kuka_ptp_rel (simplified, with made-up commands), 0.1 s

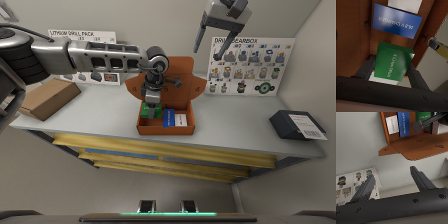R joints 110 33 -92 78 -74 90 -134, 530 -141 1160, 14 17 -98, -2 99 17, 82. L joints 94 19 -102 93 -89 89 -16, 434 67 963, 0 17 -99, -100 0 0, 69. Torso joints 451. Base. Head 0 50. Camera 117 0 1320, 64 0 -77, 0 -100 0

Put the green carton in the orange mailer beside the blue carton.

R: PTP_REL {A1 0.02, A2 0.02, A3 0.00, A4 0.06, A5 0.00, A6 0.00, A7 0.04}
L: PTP_REL {A1 -1.82, A2 -0.37, A3 -1.12, A4 -0.75, A5 -1.67, A6 -1.62, A7 0.08}
L: GRIP(67.6)
